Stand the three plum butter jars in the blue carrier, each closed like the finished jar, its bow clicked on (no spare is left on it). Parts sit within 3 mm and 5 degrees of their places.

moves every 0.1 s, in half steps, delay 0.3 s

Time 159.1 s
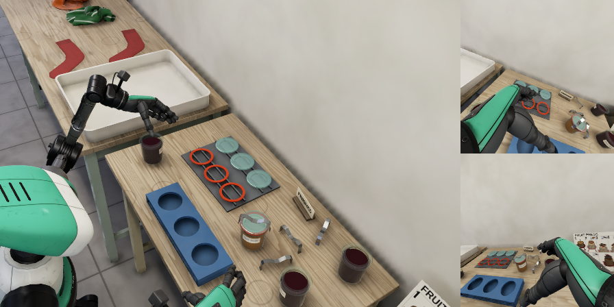C543 R498712373485561578589473538096t515488623i521606624m504606625r487607622l472604602e449754281 L458711505563563455452485413096t515512623i521394624m504394625r487393622l472396602e373750513

hold
B501501505
B502505516
B505511532
B507516547
B509520560
B509522568
B510524572
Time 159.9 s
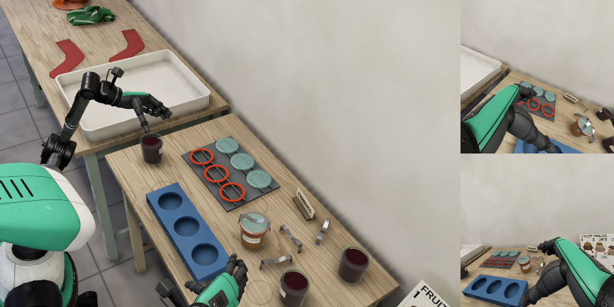C543 R499712383480560577586473543096t515488623i521606624m504606625r487607622l472604602e454754287 L451710512566563459458486410096t515512623i521394624m504394625r487393622l472396602e367750515

B510523571
R498498499 B509522567
B508519559
B506515547
B505510532
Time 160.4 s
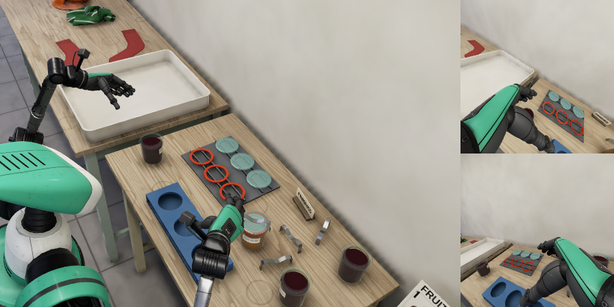C543 R497712427462561570573473563096t515488623i521606624m504606625r487607622l472604602e477754321 L418711541574563476481485403096t515512623i521394624m504394625r487393622l472396602e338750522

B502505515
L502496494
hold
hold
hold
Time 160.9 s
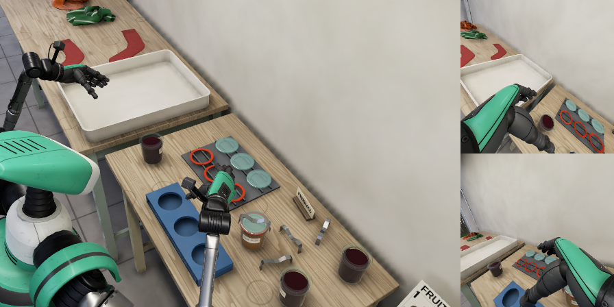C543 R492712449454561564564473572096t515488623i521606624m504606625r487607622l472604602e486754345 L399711551576563485493485401096t515512623i521394624m504394625r487393622l472396602e319750523

hold
hold
hold
hold
R500498500501500503500
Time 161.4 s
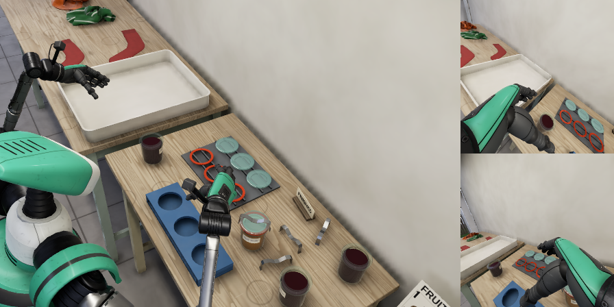C543 R492712448454561564564473572096t515488623i521606624m504606625r487607622l472604602e486754344 L399711551576563485493485401096t515512623i521394624m504394625r487393622l472396602e319750523

R497496501501500507500
R494490500503500514500e499496493
R492484499505500524500e498492488
R492478499508500534500e495492485
R491472496510500543500e495492485
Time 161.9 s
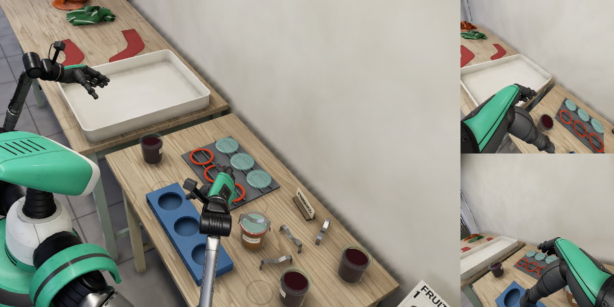C543 R491711448451559565565475571096t515488623i521606624m504606625r487607622l472604602e486754344 L399711551576563485493485401096t515512623i521394624m504394625r487393622l472396602e319750523

R492462494513500553500e493490484
R494456493513500564500e493488480
R499444491513500573500e492482477
R506440490514500581500e491480475
R515432485515500590500e489478474
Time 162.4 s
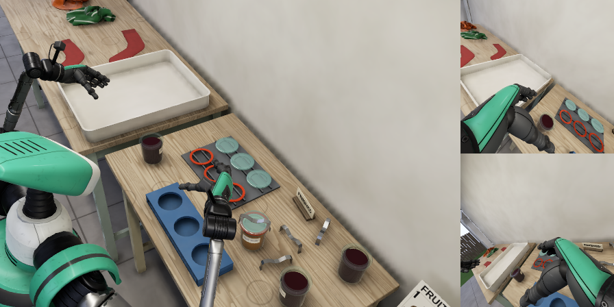C543 R488703447434531569571495570096t515488623i521606624m504606625r487607622l472604602e485752341 L399711551576563485493485401096t515512623i521394624m504394625r487393622l472396602e319750523

R527430481513498600500e489476474
R540426477514496607500e489474474
R556426473516496615500e487472473
R571428471517494622500e485468472
R584436465519492627500e484466472
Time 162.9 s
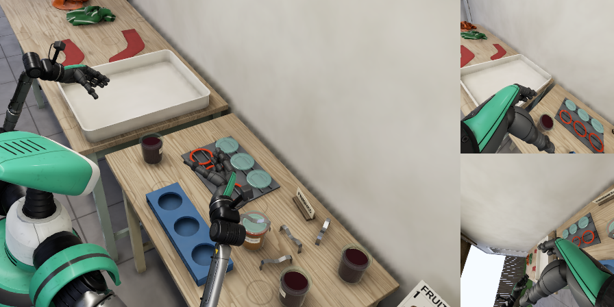C543 R491685444432474569559535572096t515488623i521606624m504606625r487607622l472604602e483746334 L399711551576563485493485401096t515512623i521394624m504394625r487393622l472396602e319750523

R595448463521490632500e485464474
R605460461524488635500e484460476
R610472459530486638500e483460478
R611486457534486637500e484458481
R608504458541486638500e485460483
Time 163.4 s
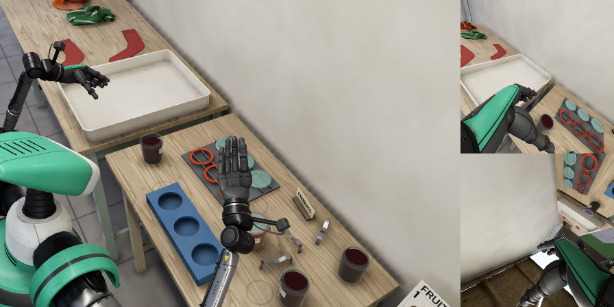C543 R513666436495417556496556582096t515488623i521606624m504606625r487607622l472604602e479737327 L399711551576563485493485401096t515512623i521394624m504394625r487393622l472396602e319750523

R602518458546486636500
R590528459549488633500
R579538461554492631500
R566542465558494626500
R554546468561498620500
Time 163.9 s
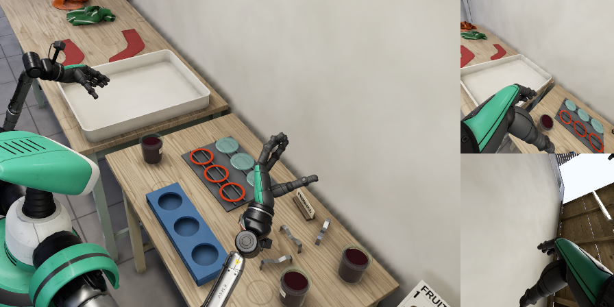C543 R547666423584462538452476584096t515488623i521606624m504606625r487607622l472604602e475726322 L399710551576563486493485401096t515512623i521394624m504394625r487393622l472396602e319750522

R542546472561502614500e484456498
R528542475562508608500e481452499
R520540478560512601500e484456502
R509536482559514593500e487460505
R503536486556518586500e489462506
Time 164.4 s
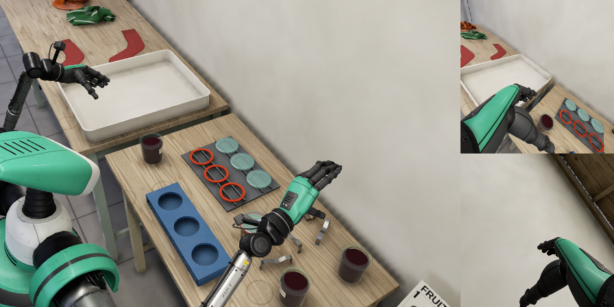C543 R563681414581540543516414549096t515488623i521606624m504606625r487607622l472604602e471715321 L399711551576563485493485401096t515512623i521394624m504394625r487393622l472396602e319750523

R500530489552520580500e489464506
R495524491546520571500e490466509
R492524492541520564500e490470509
R492520494535520556500e491474507
R491516496531520550500e492476508
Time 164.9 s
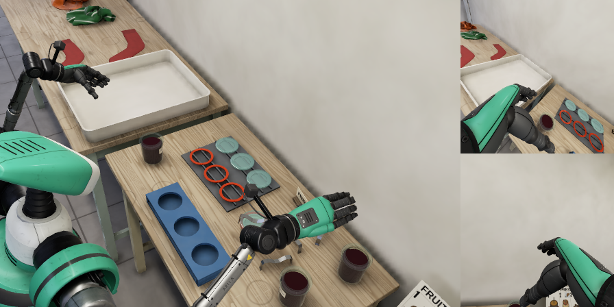C543 R563691411544564563582443502096t515488623i521606624m504606625r487607622l472604602e467704322 L399710551576563486493485401096t515512623i521394624m504394625r487393622l472396602e319750523

R490514498526516541500e494480508
R492510499519514532500
R494506500513510525500
R494504500508508516500
R496502498505504509500
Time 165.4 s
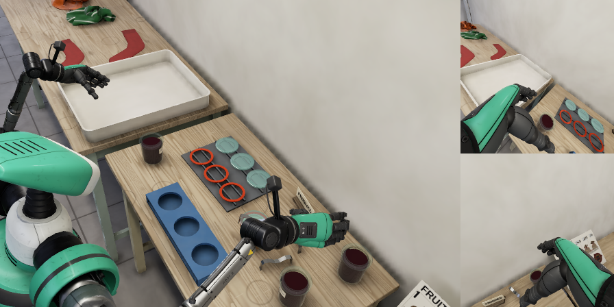C543 R560696411526559576596488476096t515488623i521606624m504606625r487607622l472604602e465698324 L399711551576563485493485401096t515512623i521394624m504394625r487393622l472396602e319750523

R498500499
hold
hold
R499516497
R497536492
R496564488e494530478
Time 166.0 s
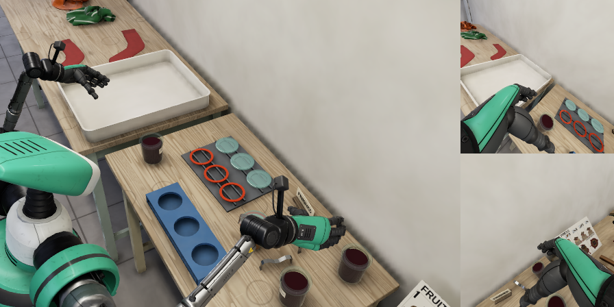C543 R559697411524557579596500471096t515488623i521606624m504606625r487607622l472604602e465697325 L399711551576563486493485401096t515512623i521394624m504394625r487393622l472396602e319750523

R494586482500502500500e487532473
R492602482e482530471
R491608481e477514477
R491612479
R489612478499502502500
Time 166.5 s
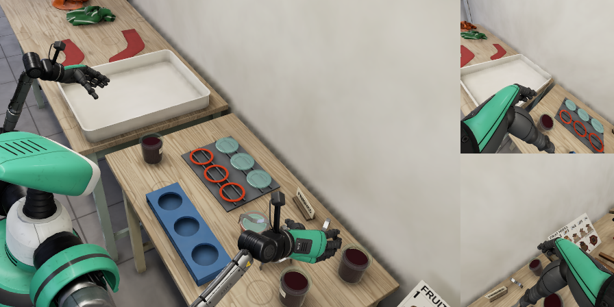C543 R558709408524557578596500471096t515488623i521606624m504606625r487607622l472604602e463702320 L399711551576563485493485401096t515512623i521394624m504394625r487393622l472396602e319750523

R491612479
R492612477500502500500
R492610477500502500500
R491606481
R493592484
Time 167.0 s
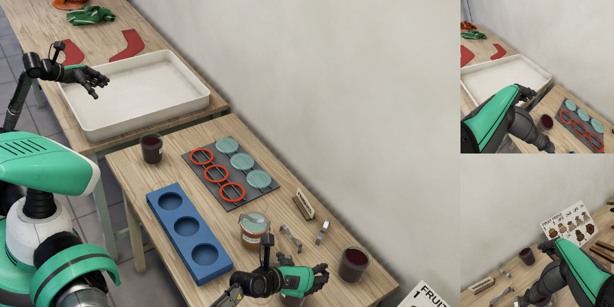C543 R556738403525557578595500469096t515488623i521606624m504606625r487607622l472604602e458705316 L399711551576563485493485401096t515512623i521394624m504394625r487393622l472396602e319750523

R494572489
R497546492
R498526495498502499500
R500510496
hold
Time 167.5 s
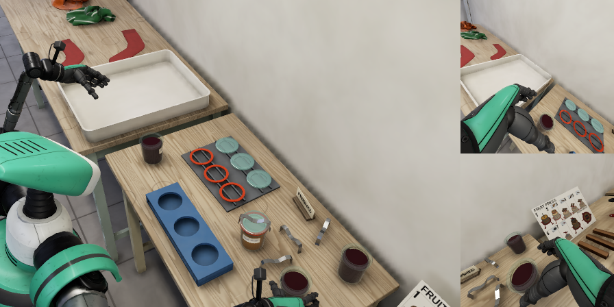C543 R555762399526557578595500469096t515488623i521606624m504606625r487607622l472604602e459714313 L399711551576563485493485401096t515512623i521394624m504394625r487393622l472396602e319750523

hold
R500500500
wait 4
Ri501500500r500492501l500499501
Ri502500500m501500500r500462496l502480507
Rm502500500r502437471l505448499
Ri502500500m502500500r502446450l507437471
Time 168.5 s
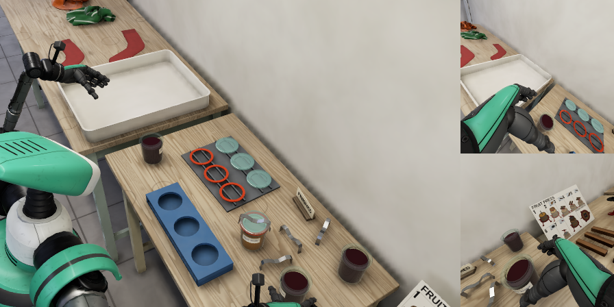C543 R555767398526558577595500468096t515488623i521606624m504606625r487607622l472604602e460716313 L399711551576563485493485401096t515512623i521394624m504394625r487393622l472396602e319750523

Rr502472451l505457452
Rr501495472l502486460
Rl500500484
Rr500501497l501500498
R500504504r500500498l501500498
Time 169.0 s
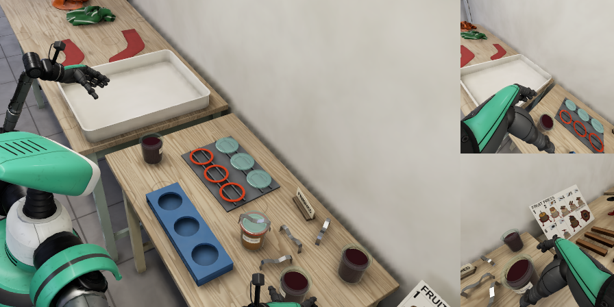C543 R555767398526558577595500468096t515488623i524605624m506606625r489540577l479538579e460716313 L399711551576563485493485401096t515512623i521394624m504394625r487393622l472396602e319750523

R503514514
R506528526l500501497
R510538539
R512542544502500501500t500505501i500491501m500494500
R511542541t500511501i500486501m500489500
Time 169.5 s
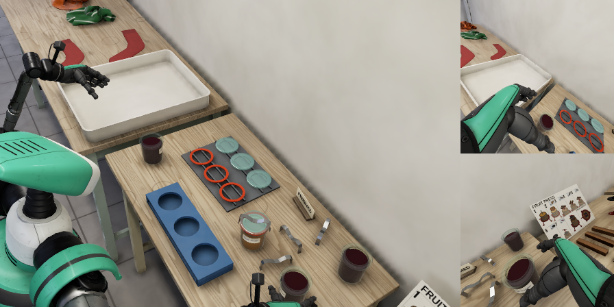C543 R555767399526558577595500468096t515488623i524605624m506606625r490540567l479539562e461717313 L399711551576563485493485401096t515512623i521394624m504394625r487393622l472396602e319750523

R510536534t500511501i500486500m500488500
R508530527t500512500i500499500m500488500
R504520521t500502501i500499501m500501500
Rt500508502i499495502m500500501r500500498l500500498
Rt500517502i499488501m500494500r500500497
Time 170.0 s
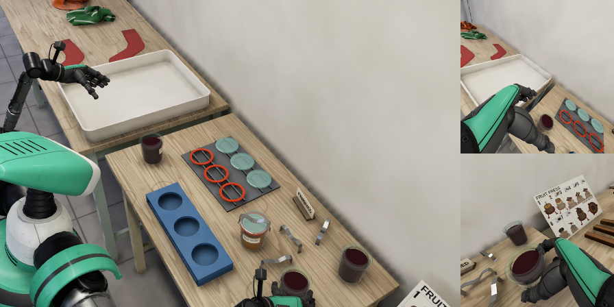C543 R558777408526557578595501468087t515495624i524596625m506598625r490540566l479539560e469727318 L399711551576563485493485401096t515512623i521394624m504394625r487393622l472396602e319750523

Rt501524501i499486501m500489500l501500497
R499500502t501522500r500500497
Rt501523499i499485500m500489499r500500497l501501497
hold
R498492504r500500497l500500498
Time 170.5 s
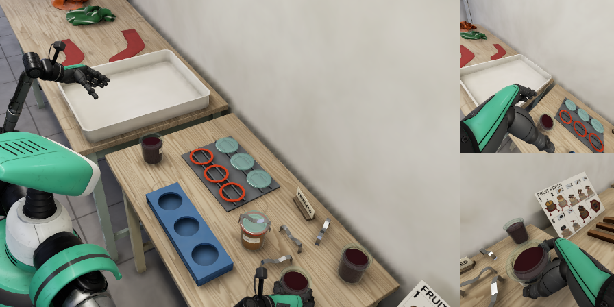C543 R559781411526557578595501468076t515503626i524595626m506594626r490540563l479539557e472729320 L399710551576563486493485401096t515512623i521394624m504394625r487393622l472396602e319750523

R497476503i499485501l500500498
R485454511500494500500r500501497l500500498
R467434523501484498500
R446424536501474498500t506524500i500487501r500501498l500501498
R434426544500468500500
R430428549500466500500t507524500r500501499
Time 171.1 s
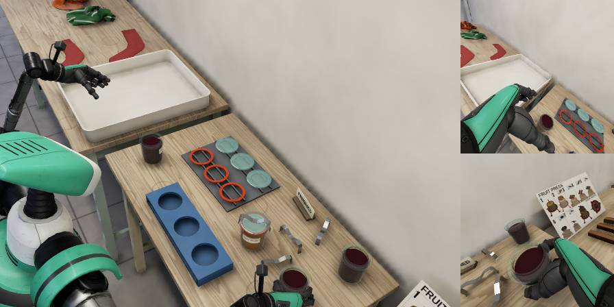C543 R558779412526558578595501468075t512503625i523593625m506593625r490540559l479540554e471728319 L400711551576563485493485401096t515512623i521394624m504394625r487393622l472396602e319750523

R427432552500464500500
R427430552500464500500
R427430552502464501500i499487501m500490500r499501499l500501499
R427436552502464501500
R423446557502464501500
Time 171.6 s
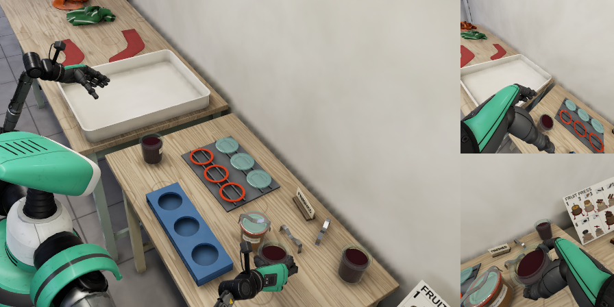C543 R541760424503558582600501496076t514502625i524593626m506594625r490542557l478541551e467722317 L400711551576563486493485401096t515512623i521394624m504394625r487393622l472396602e319750523

R419464560502462501500
R416486563500460500500
R416508563500462500500
R416528563502464501500
R417540559502464501500
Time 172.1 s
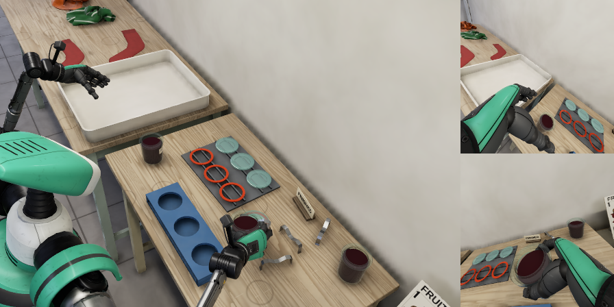C543 R520747439476557579596501528076t514502625i523593626m505594626r489542556l478542551e469723318 L399711551576563486493485401096t515512623i521394624m504394625r487393622l472396602e319750523

R420544558502466501500
R422546559500466500500
R422546559500466500500e534558553
R429542553500470500500
R439532542500476500500
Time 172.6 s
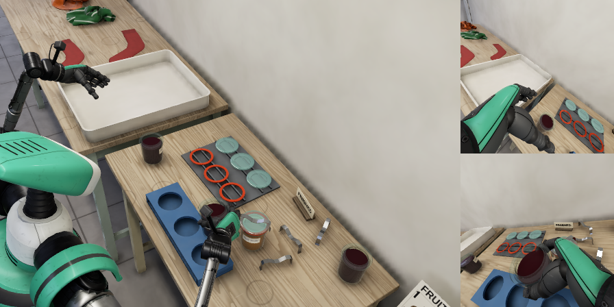C543 R497754455452557567581501558076t514502625i523593626m505594626r489542556l478542551e479735327 L399711551576563485493485401096t515512623i521394624m504394625r487393622l472396602e319750523

R456522527500482500500
R476510516500488500500
R489502506
R495498502
hold
